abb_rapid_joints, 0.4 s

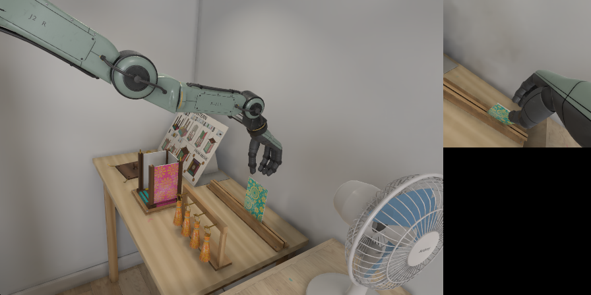R joints -36 52 31 5 -52 -10, 685 483 217, -7 -7 -99, 72 69 -10, 22, tips 19 36 149, 27 77 150, 5 77 150, -16 77 146. Torso joints 839. Base. Camera 672 -430 660, -12 91 -39, 98 18 10
MoveAbsJ [-36.2,52.3,30.8,5.2,-52.2,-9.8], vmax, fine, tool0;
g_MoveTo 22.1;
Set_thumb [19.2,35.5,149.1];
Set_index [26.8,76.8,150.2];
Set_middle [5.1,76.6,150.1];
Set_ring [-16.0,77.0,145.6];
Set_torso [839.2];
Set_base [0.0,0.0,0.0];

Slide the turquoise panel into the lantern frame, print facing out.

MoveAbsJ [-36.2,52.1,31.4,5.1,-52.6,-9.7], vmax, fine, tool0;
g_MoveTo 21.8;
Set_thumb [19.4,35.4,149.1];
Set_middle [5.1,76.6,150.4];
Set_ring [-16.0,76.5,145.6];
Set_torso [824.9];
